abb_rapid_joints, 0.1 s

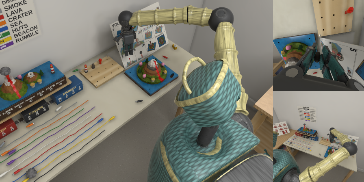R joints 118 32 56 88 112 78 -29, 831 -185 156, -2 -8 -100, 97 -26 0, 19. Torso joints 579. Base. Camera -184 469 1204, 52 -39 -76, -53 -85 6
MoveAbsJ [118.0,32.1,55.9,87.9,112.4,78.4,-29.4], vmax, fine, tool0;
g_MoveTo 19.0;
Set_torso [579.1];
Set_base [0.0,0.0,0.0];

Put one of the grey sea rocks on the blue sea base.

MoveAbsJ [118.5,34.3,54.1,87.7,112.9,78.2,-22.4], vmax, fine, tool0;
g_MoveTo 13.5;
